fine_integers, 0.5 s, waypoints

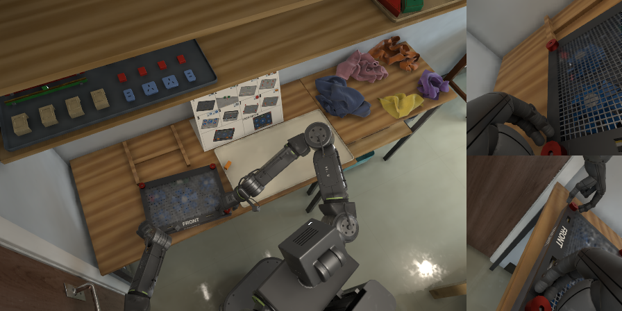R 421 -53 51, -1 -1 -100, 50 87 -2, 35, tips 13 15 105, 20 63 106, 6 63 105, -8 34 55, -18 32 50. L 560 225 54, 0 0 -100, -100 -1 0, 35, tips 13 -16 105, 20 -63 106, 5 -63 105, -8 -34 55, -18 -33 49. Base. Camera 126 281 1362, 31 -35 -88, -70 -71 4
42095,-5348,5094,-8026,-30266,283,3499,1283,1546,10459,1987,6345,10583,551,6265,10497,-822,3412,5524,-1798,3237,4952,56012,22481,5384,22267,-22111,-38,3462,1280,-1572,10460,2044,-6322,10589,533,-6265,10537,-789,-3355,5490,-1823,-3256,4945,0,0,0

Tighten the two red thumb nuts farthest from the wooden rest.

42420,-5197,5260,-6889,-30634,-10,3440,1290,1534,10460,1987,6198,10532,553,6272,10493,-823,3412,5531,-1782,3240,4966,56059,22535,5251,23259,-21147,-38,3379,1293,-1600,10463,1994,-6174,10588,532,-6272,10533,-791,-3367,5470,-1726,-3257,5039,-2,-3,-2
